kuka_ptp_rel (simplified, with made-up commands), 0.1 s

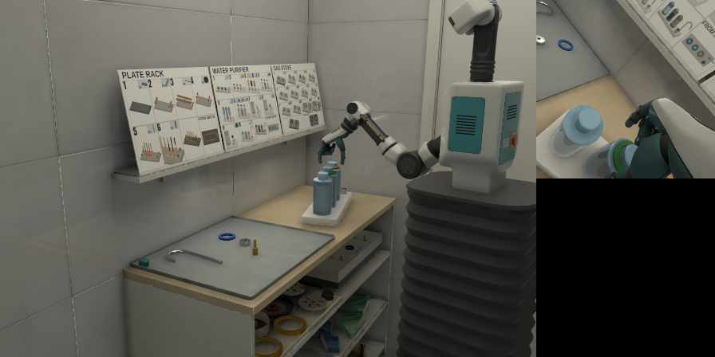R joints 43 -2 89 16 -97 -24, 603 -162 238, 1 0 -100, 85 53 1, 47, tips 15 4 125, 15 89 126, 6 44 74, -10 41 66, -21 39 59. Torso joints 425. Base. Camera -531 1515 654, 64 -73 -24, -75 -66 0

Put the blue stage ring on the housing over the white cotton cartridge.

PTP_REL {A1 -0.25, A2 -0.95, A3 1.13, A4 -0.93, A5 -1.05, A6 0.35}
GRIP(47.3)
